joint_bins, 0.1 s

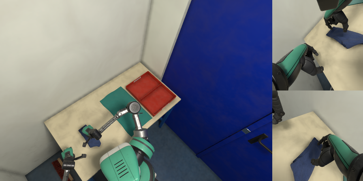R joints -34 139 69 122 77 -76 88, 526 -81 81, 3 0 -100, 99 -10 3, 39, tips 14 9 124, 15 84 125, 7 43 74, -10 40 66, -21 39 59. L joints 88 47 -46 123 70 -90 33, 514 98 104, 2 -1 -100, -85 52 -2, 30, tips 15 -16 124, 15 -78 125, 7 -44 75, -10 -40 66, -21 -39 59. Torso joints 105. Base. Camera 72 154 1481, 21 -50 -84, -85 -52 9

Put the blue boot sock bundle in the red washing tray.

127 129 126 129 126 126 135 104 128 128 128 128 128 128 128 128 128 128 128 128 128 128 128 128 128 128 128 128 128 128 81 128 128 128 128 128 128 128 128 128 128 128 128 128 128 128 128 128 128 128
